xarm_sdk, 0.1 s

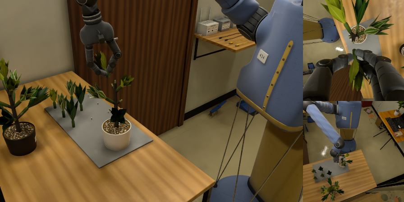R 812 -108 314, -20 1 -98, 98 -6 -20, 0, tips 0 -12 176, 15 13 177, -15 10 177. Base. Camera 1019 827 772, -33 -78 -53, -93 36 4
arm.set_servo_cartesian([812.2, -108.2, 314.1, -168.5, 0.3, 86.7])
arm.set_gripper_position(2)
arm.move_thumb(0.0, -11.7, 175.6)
arm.move_index(15.2, 12.7, 177.4)
arm.move_middle(-15.2, 9.6, 177.2)
base.move(0.0, 0.0, 0.0)

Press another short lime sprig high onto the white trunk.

arm.set_servo_cartesian([810.0, -105.0, 310.8, -166.9, -3.0, 83.1])
arm.set_gripper_position(0)
arm.move_thumb(0.0, -5.8, 173.7)
arm.move_index(15.2, 3.9, 174.4)
arm.move_middle(-15.2, 9.1, 177.0)
base.move(0.0, -0.1, 0.0)
